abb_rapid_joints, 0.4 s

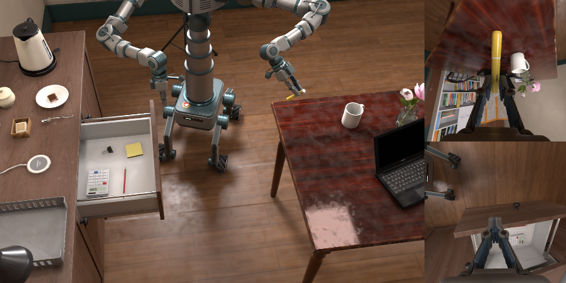R joints 67 23 -71 96 -121 88 -44, 523 -26 277, 20 14 -97, 91 34 24, 0. L joints 57 86 -65 126 -142 100 -74, 394 549 365, 23 69 -69, -93 37 5, 15. Torso joints 331. Base. Camera 1904 500 1834, -61 -13 -78, -22 97 1
T_ROB_R: MoveAbsJ [66.9,22.7,-70.8,96.4,-121.1,88.2,-44.0], vmax, fine, tool0;
T_ROB_R: g_MoveTo 0.0;
T_ROB_L: MoveAbsJ [56.8,86.4,-64.6,125.8,-141.7,99.5,-74.1], vmax, fine, tool0;
T_ROB_L: g_MoveTo 14.8;
Set_torso [330.8];
Set_base [0.0,0.0,0.0];

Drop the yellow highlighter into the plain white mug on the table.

T_ROB_R: MoveAbsJ [65.8,7.6,-90.0,79.1,-138.9,93.2,-47.6], vmax, fine, tool0;
T_ROB_R: g_MoveTo 0.5;
T_ROB_L: MoveAbsJ [55.0,91.4,-65.4,116.4,-148.2,98.2,-71.2], vmax, fine, tool0;
T_ROB_L: g_MoveTo 0.0;
Set_base [-0.2,0.2,0.0];
